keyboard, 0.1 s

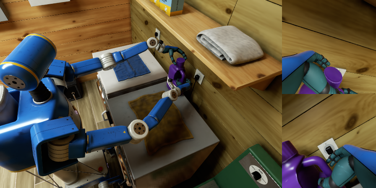R 285 780 816, 7 29 95, 100 -1 -7, 46, tips 15 16 124, 21 77 125, 4 77 125. L 257 664 886, 51 50 -70, -81 0 -59, 80, tips 15 1 124, 21 -94 125, 4 -94 125. Base. Camera 942, -1 75 66, 100 1 0

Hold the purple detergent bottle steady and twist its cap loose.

R> x6 thumb 1 5 0 index 0 -5 0 middle 0 -3 0 L> x1
